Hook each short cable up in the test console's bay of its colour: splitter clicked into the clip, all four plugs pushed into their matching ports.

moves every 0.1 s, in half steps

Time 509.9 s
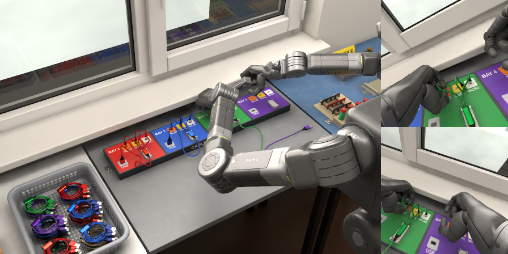C541 R550765604459591490449486585006t517532606i518562608m506544574r490541566l479539559e661719578 L521776590514596523559511420000t516462607i519446608m507455562r490457556l478458551e520737480

L502502496t505482488i504518486m500499499r500499499l500500499
L502504498t504486491i503514489
L502506498t505484490i504516488
L502508496498500502500t505481488i504518486
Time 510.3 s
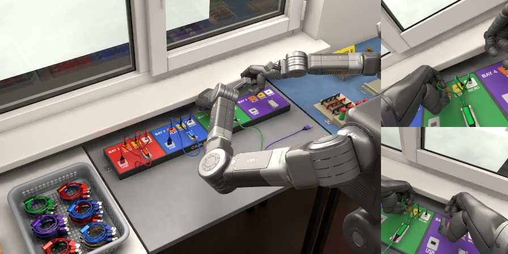C541 R550764604459591490449486585006t517532606i518562608m506544574r490541566l479539559e661719578 L521777590514596523559511420000t517462606i519446608m507454562r490456555l478458550e520737480

L502510496t506478485i505520484m500501501l501500501
L502512496t506476482i506522481r500500501
L502514496498500500500t506474480i506524479
Lt507473479i507525478
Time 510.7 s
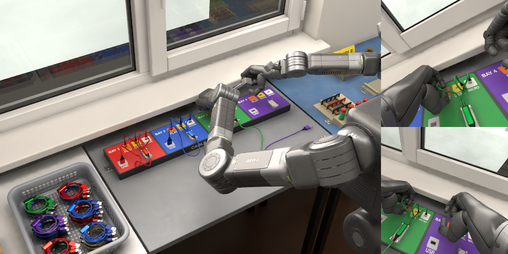C541 R550764604459591490449486585006t517532606i518562608m506544574r490541566l479539559e661719578 L521777590513596523559512420000t517462606i519446608m507455562r490456556l478458551e520737480

hold
hold
L500502498
L500494500
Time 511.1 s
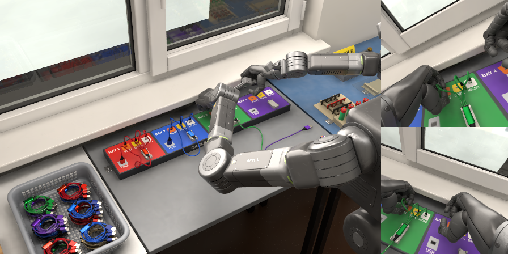C541 R550765604459591490449486585006t517532606i518562608m506544574r490541566l479539559e661719578 L521776590513597523559511420000t517462606i519446608m507455562r490456556l478458551e520737480

L500494500500500498500
L500496496502500498500t506474480i506524478
L501498494502500498500t506478484i505521482m500499499r499500499l500500499
L502500496t505481488i504518486m500499498r499499498l499499498
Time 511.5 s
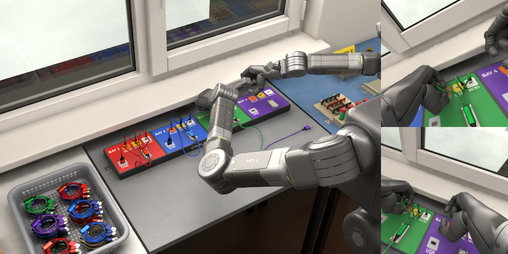C541 R550764604459591490449486585006t517532606i518562608m506544574r490541566l479539559e661719578 L520776590514596523559511420000t517462607i519446608m507455562r490456556l478458550e520737480

L502502500t505485491i503514490
L502504500t505487492i503513491r500500499l501500500
L502504500m500500501l501501501
Lt505483490i504515489r500501501
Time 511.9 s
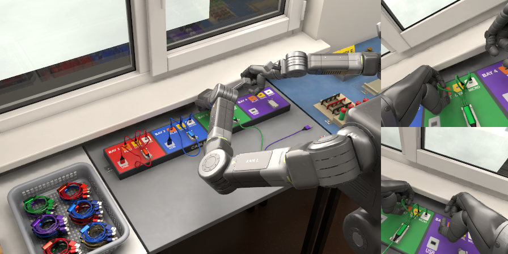C541 R550764604459591490449486585006t517532606i518562608m506544574r490541566l479539559e661719578 L520777590514596523559511420000t518463607i519447608m507454561r490456555l478458550e520737480

Lt504480487i504517486
Lt504478485i505520484m500501501
Lt505475482i506522481
L502500498t505472478i506524477
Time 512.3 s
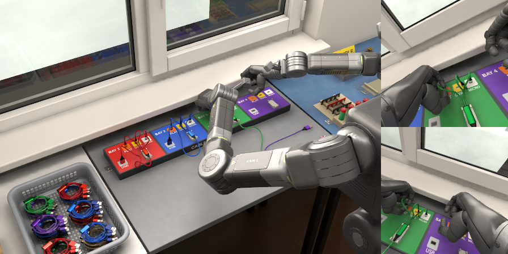C541 R550764604459591490449486585006t517532606i518562608m506544574r490541566l479539559e661719578 L520777590514596523559511420000t518463607i519447608m507455562r490457555l478458550e520737480

L502496498
L504494498
Lt505474480i506524479
Lt504477484i505521483m500499499r500499499
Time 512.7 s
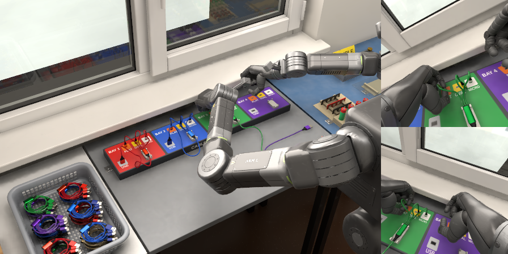C541 R550765604459591490449486585006t517532606i518562608m506544574r490541566l479539559e661719578 L520777590514596523559510420000t518462607i519446608m507455562r490457555l478458550e520737480

Lt504481487i504518486
L504498498t504478484i505520483
L504502498t505476482i506522481m500500501
L504504498t505473479i506524478r500500501
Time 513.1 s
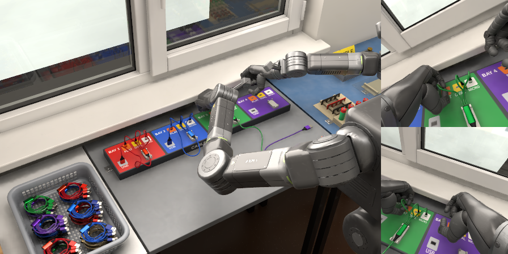C541 R550764604459591490449486585006t517532606i518562608m506544574r490541566l479539559e661719578 L521777590514596523559511420000t518462607i519446608m507454562r490456555l478458550e520737479

Lt506472478i507525477
hold
Lt505473478
hold
hold
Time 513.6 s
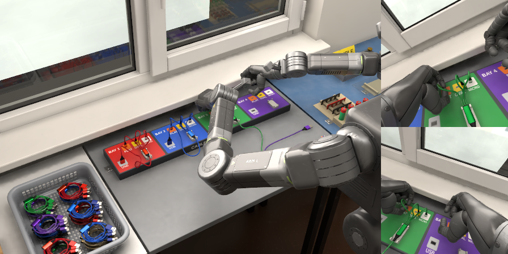C541 R550765604459591490449486585006t517532606i518562608m506544574r490541566l479539559e661719578 L521777590514596523559511420000t518462607i519446608m507454562r490456556l478458550e520738479

L504504498498500502500
hold
L502506498
hold
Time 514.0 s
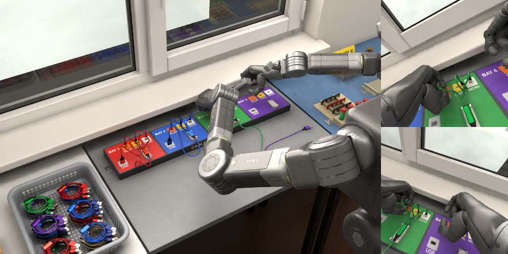C541 R550764604459591490449486585006t517532606i518562608m506544574r490541566l479539559e661719578 L520777590513596523559511420000t518462607i519446608m507454562r490456556l478458550e520737480

hold
L502506500
hold
L504508498
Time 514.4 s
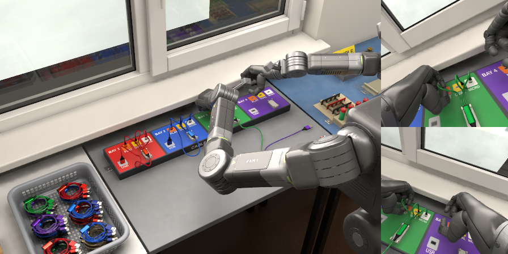C541 R550764604459591490449486585006t517532606i518562608m506544574r490541566l479539559e661719578 L520777590513596523559511420000t518462607i519446608m507454562r490456556l478458550e520737480

hold
hold
L504510496
hold
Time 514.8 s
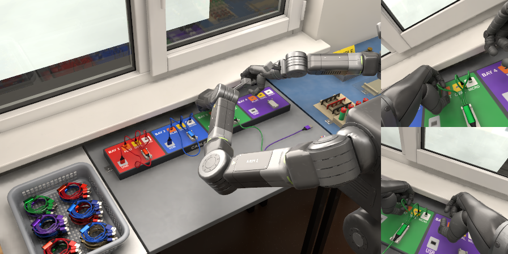C541 R550764604459591490449486585006t517532606i518562608m506544574r490541566l479539559e661719578 L521777590513596523559511420000t518462607i519446608m507454562r490456556l478458550e520738480

L502510498498500500500
hold
hold
hold
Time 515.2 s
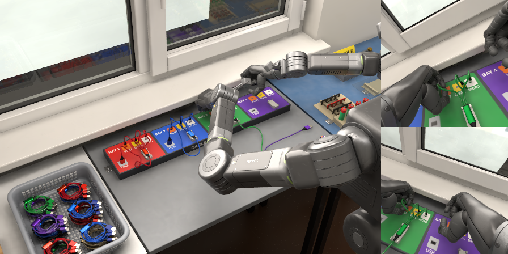C541 R550764604459591490449486585006t517532606i518562608m506544574r490541566l479539559e661719578 L520777590513596523558511420000t518462607i519446608m507454562r490456556l478458550e520737480

R504502504487492509500 L502508498
R509504505474486519500 L502504498
R515506511466482525500e530516497 L502502500
R515506509462480528500e523536488 L502500500
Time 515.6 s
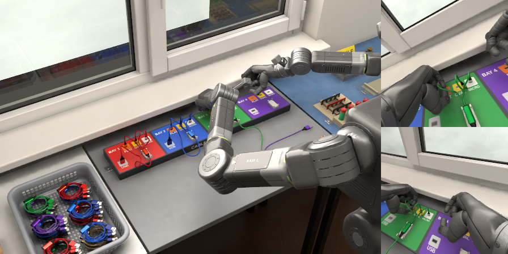C541 R551765604450581470442494581006t517532606i518562608m506544574r490541566l479539559e665720578 L520777590513597523558511420000t518462607i519446608m507454562r490456556l478458550e520737480

R513506509462480528500e510548481
R511506507466482527500
R507502505476484522500
R504500502
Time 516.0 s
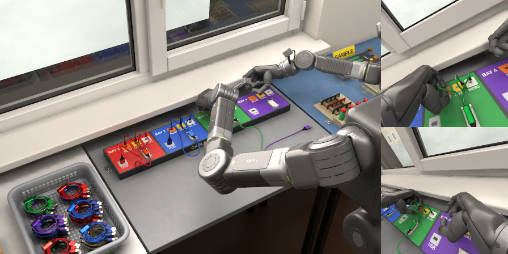C541 R553766605443563448433500574006t517532606i518562608m506544574r490541566l479539559e665729574 L520777590513597522558511420000t518462607i519446608m507454562r490456556l478458550e520737480

hold
R502498496500500500500
hold
hold
hold
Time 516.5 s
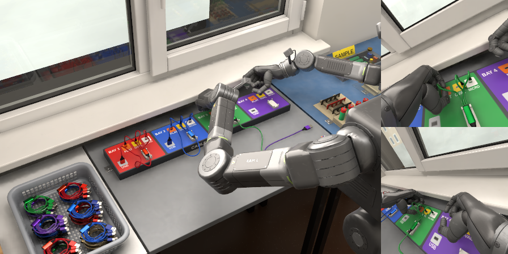C541 R553766605443563448433500574006t517532606i518562608m506544574r490541566l479539559e665730574 L520777590513597522558511420000t518462607i519446608m507454562r490456556l478458550e520737480

L500494500
L500492498
L500492498502492498500t505474479i507524478
L500492498504484496500
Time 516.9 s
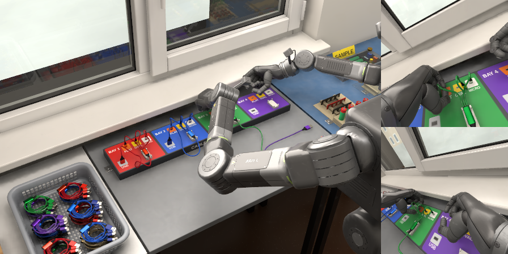C541 R553766605443563448433500574006t517532606i518562608m506544574r490541566l479539559e665730574 L520776590513596523561510422000t519462607i519446608m507454562r490456556l478458550e520738480

L502496500503482494500t505473478i507525477
L502500498503482494500t504476481i506522480r500500499
L500502498502488496500t503479485i505519484m500500498r500499498l500499499
L500502498t502483489i504516488
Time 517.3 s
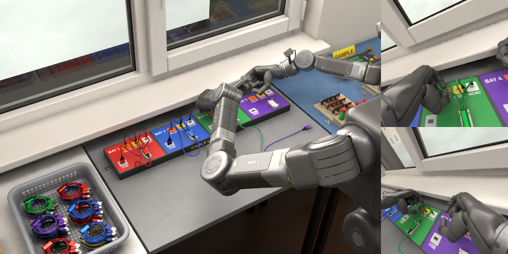C541 R553766605443563448433500574006t517532606i518562608m506544574r490541566l479539559e665730574 L521776590515595527569509429000t519462607i519446608m507454561r490456555l478457550e522739480

L502502498t502487492i503513491m500500499r500500499
L502504498500500502500l501501501
L502504498
Lt502483489i503515488m500500501r500500501
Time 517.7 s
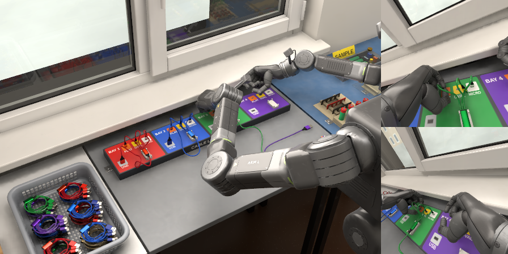C541 R553766605443563448433500574006t517532606i518562608m506544574r490541566l479539559e665730574 L520777590514595527569510429000t519463607i519447608m507454561r490456555l478458550e522740480

Lt502481487i504518486
Lt503478485i505520484m500500501
Lt503476482i505522481
Lt504472478i506525478r500501500
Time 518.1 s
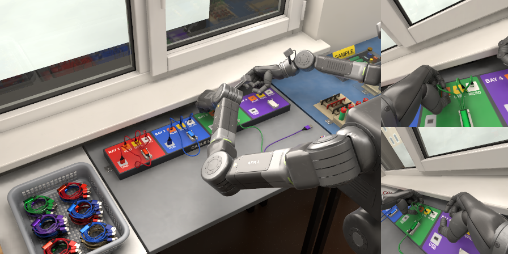C541 R553766605443563448433500574006t517532606i518562608m506544574r490541566l479539559e665730574 L520777590514595527569510429000t519463607i519446608m507454562r490456556l478458550e522740480

hold
L502502496
hold
L502502496
hold
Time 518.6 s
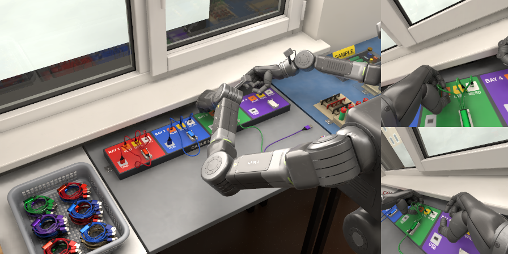C541 R553766605443563448433500574006t517532606i518562608m506544574r490541566l479539559e665730574 L521777590514595527569510429000t519462607i519446608m507454562r490457556l478458550e522740480

L504502496
L503502494
L503504494
hold
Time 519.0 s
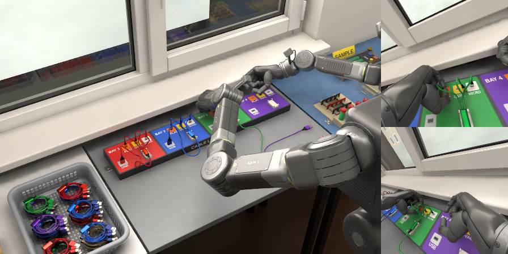C541 R553766605443563448433500574006t517532606i518562608m506544574r490541566l479539559e665730574 L521777590514595527569510429000t519462607i519446608m507454562r490457556l478458550e522740480

hold
hold
L502504496496508502500
L502504498496516502500
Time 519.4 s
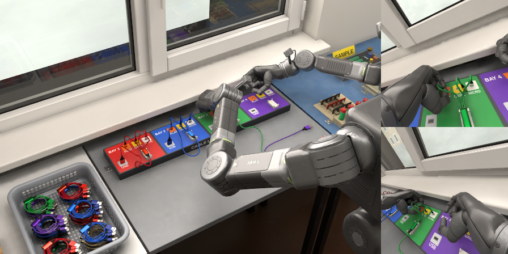C541 R553766605443563448433500574006t517532606i518562608m506544574r490541566l479539559e665730574 L521777590513596526568510427000t519462607i519446608m507454562r490457556l478458550e522740480

L502504498496520502500
L502502498496522504500
L502502498496522504500
L502502498496520504500
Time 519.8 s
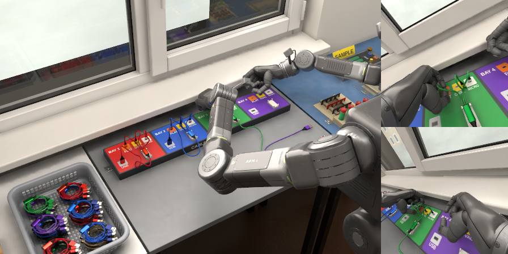C541 R553766605443563448433500574006t517532606i518562608m506544574r490541566l479539559e665730574 L521777590515597522555510417000t519462607i519446608m507454562r490457556l478458550e520737480

L502502498498514502500
L500504498
hold
L500506498498500500500
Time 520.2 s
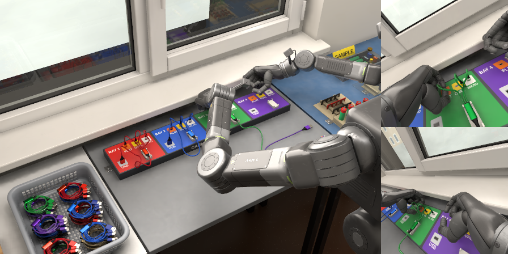C541 R553766605443563448433500574006t517532606i518562608m506544574r490541566l479539559e665730574 L521777590515597521551510415000t519462607i519446608m507454562r490457556l478458550e519736480

hold
L502508496498500502500
hold
hold
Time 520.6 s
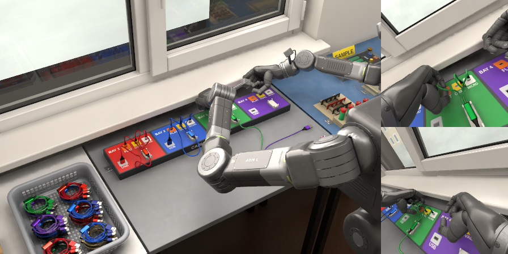C541 R553766605443563448433500574006t517532606i518562608m506544574r490541566l479539559e665730574 L521777590514597520551510415000t519462607i519446608m507454562r490457556l478458550e520736480

L502502500
L502496500e496490504
L500496498500500498500
L498496496502500498500t503474479i506524478
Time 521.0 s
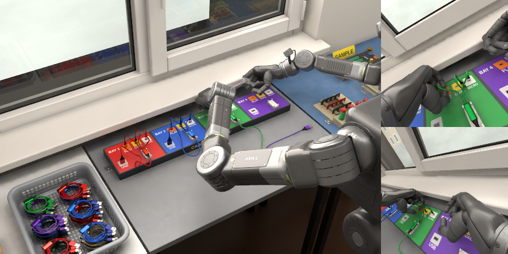C541 R553766605443563448433500574006t517532606i518562608m506544574r490541566l479539559e665730574 L521776590515597520551509415000t519462607i519446608m507454562r490457556l478458550e519735480

L500498496502500498500t502478483i505521482m500500499r499499499
Lt501482487i504518486m500500498r499499498l500499499
L500500498t501486490i503514489
L500502498t501487491i503513490m499500500r500500499
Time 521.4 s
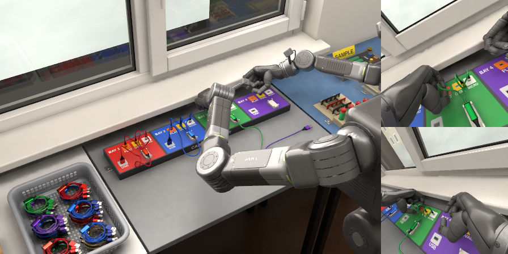C541 R553766605443563448433500574006t517532606i518562608m506544574r490541566l479539559e665730574 L521777590515597520551510415000t519463607i519446608m507454560r489456554l478457549e519735480

Lm500500501r500500501l500500501
L502502498498500502500
L502504496t501483490i504515489m500500501l501501501
Lt501481487i504518487m500500501
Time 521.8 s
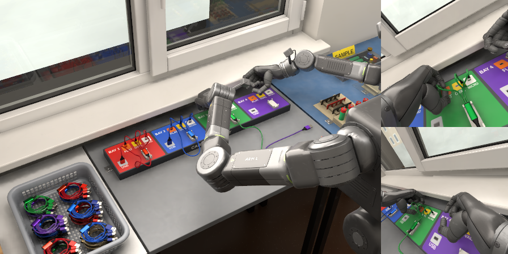C541 R553766605443563448433500574006t517532606i518562608m506544574r490541566l479539559e665730574 L521777590515597520551510415000t519463606i519446607m506454562r490456555l478458550e519735480

Lt502478485i505520485
Lt503476482i506522482
Lt503474480i506524480
Lt503473478i506525478
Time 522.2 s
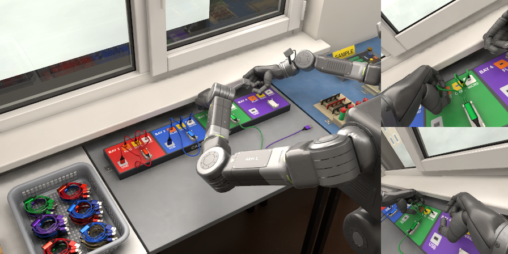C541 R553766605443563448433500574006t517532606i518562608m506544574r490541566l479539559e665730574 L521777590515597520551510415000t519463606i519446607m506454562r490456555l478458550e519735480

hold
hold
L500506498
L500508498
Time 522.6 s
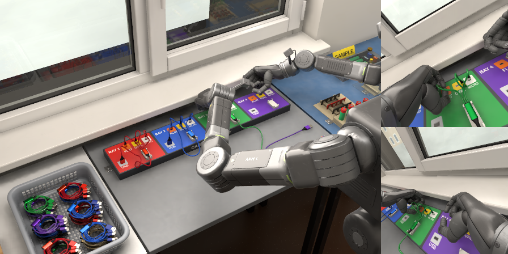C541 R553766605443563448433500574006t517532606i518562608m506544574r490541566l479539559e665730574 L521777590515597520551510415000t519462606i519446608m506454562r490456555l478458550e519735480

L502510498498500502500
hold
L502512496498500502500
L502514496498500502500
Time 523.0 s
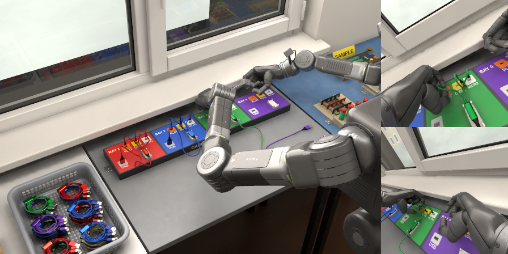C541 R553766605443563448433500574006t517532606i518562608m506544574r490541566l479539559e665730574 L521777590513597520551510415000t519462606i519446607m506454562r490456555l478458550e519736480

L502516496
L502518496
hold
L502520496496500502500
hold
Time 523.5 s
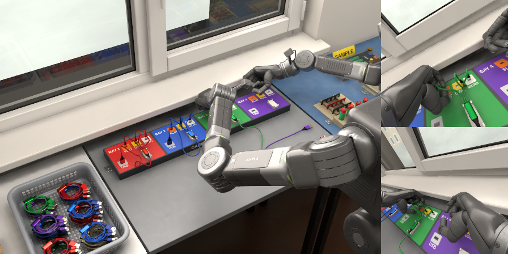C541 R553766605443563448433500574006t517532606i518562608m506544574r490541566l479539559e664730574 L521777590512597520551511415000t519462606i519446607m506454562r490456555l478458550e519736480

hold
L502514496
L502508496
L502502498
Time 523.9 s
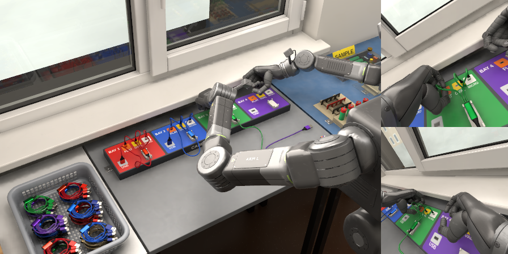C541 R553766605443563448433500574006t517532606i518562608m506544574r490541566l479539559e664730574 L521777590512597519551510415000t519462606i519446607m506454562r490456555l478458550e519735480

L502496498
hold
hold
Lt501480486i504520485
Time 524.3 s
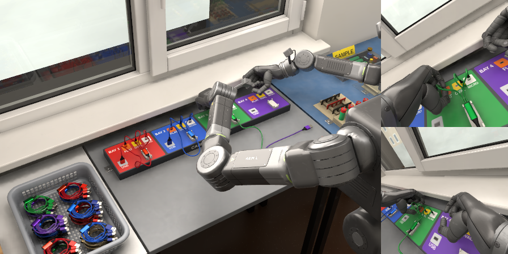C541 R553766605443563448433500574006t517532606i518562608m506544574r490541566l479539559e665730574 L521777590512598518551510415000t519462607i519446608m506454562r490456555l478458550e519735480

Lt500493496i501508496
Lt500501500i500499500
hold
Lt500502500i500498500
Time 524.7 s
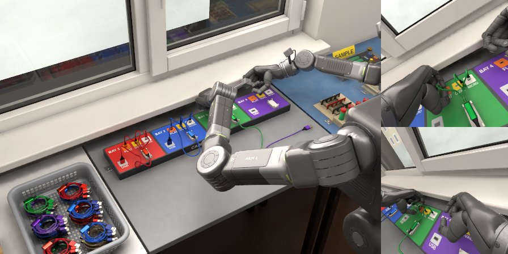C541 R553766605443563448433500574006t517532606i518562608m506544574r490541566l479539559e665730574 L521777589512598518551510415000t519463607i519445608m506454562r490456555l478458550e519735480

Lt500503500i500497500
Lt500506500i499494500m500501502r500501501l500501501
Lt500504500i499494500m500502506r501503503l501503503
Lt499502500i499496500m500502507r501504505l500501504
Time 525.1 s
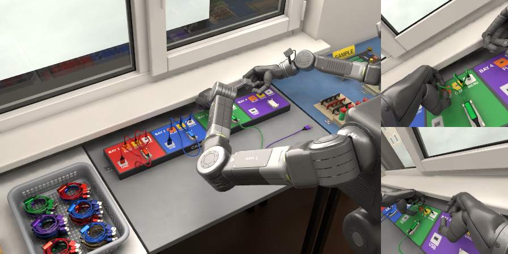C541 R553766605443563448433500574006t517532606i518562608m506544574r490541566l479539559e665730574 L521777589512598518551510415006t519468607i518440608m506456564r490458557l478459552e519735480

Lm500501507r500502506l501501503
Lm500500506l501500506
Lm500500502r500500503
Lm500500502r500500502
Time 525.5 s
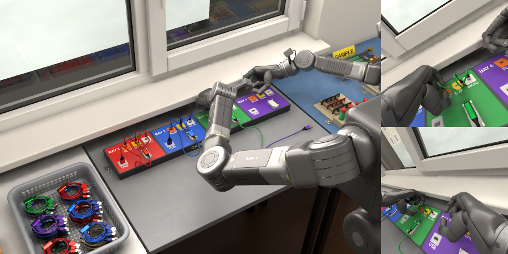C541 R553766605443563448433500574006t517532606i518562608m506544574r490541566l479539559e665730574 L521777589512598518551510415006t518468607i518438608m506457572r490460563l479461558e519735480

Lm500500502r500500502
Lr500500502
Lr500500502
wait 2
L500498500t500495500i501505500
L498498500
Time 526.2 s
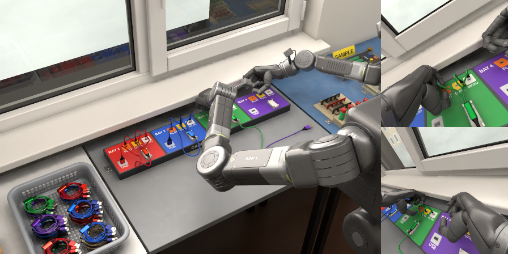C541 R553766605443563448433500574006t517532606i518562608m506544574r490541566l479539559e665730574 L521777589512598518551510415005t518467607i518439608m507457574r490460566l479460559e519735480

L496498498i501505500
Li500505500
L498498498i500505500
Lt500501500i501505500
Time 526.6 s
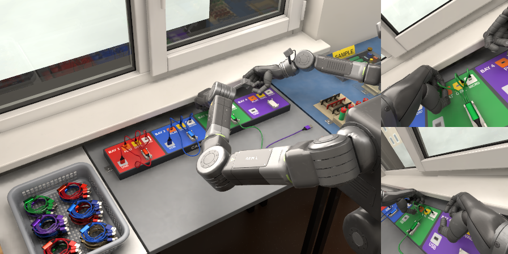C541 R553766605443563448433500574006t517532606i518562608m506544574r490541566l479539559e665730574 L520777590512598518551510415000t518464607i519445609m507457574r490460566l479460559e519735480

Lt500500498i500502498
Lt501496497i501503497m500500497r500499498l500500498
Lt501493495i501505495r500500497
Li501505497m500500497l501500497
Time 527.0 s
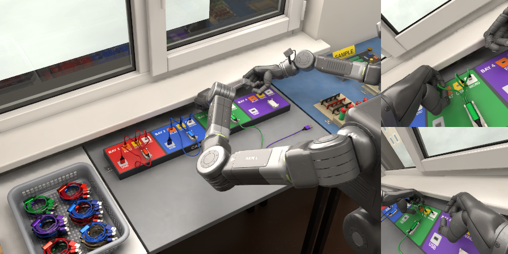C541 R553766605443563448433500574006t517532606i518562608m506544574r490541566l479539559e665730574 L520777590512598518551510415000t518464606i519447607m507457572r490460564l479460558e519735480

Lt501493497i501506497m500500497r500500497
Lm500500497r500500497l501500498
Lm500500497l500500498
Lt501491496i501507496m500500497r500500497l500500498
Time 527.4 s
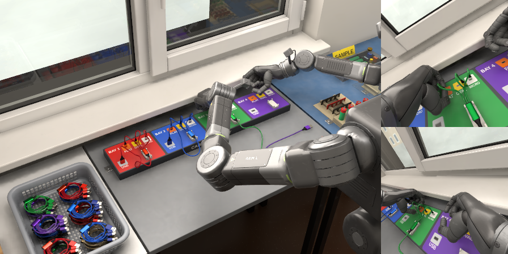C541 R553766605443563448433500574006t517532606i518562608m506544574r490541566l479539559e665730574 L520777590512598518551510415000t518464606i519447607m507457568r490460561l479460555e519735480

L502500498i501508496m500500497l500500498
L502502498m500500497r500499497l500499498
L502504498t501491495m500500497l500499498
L502504498
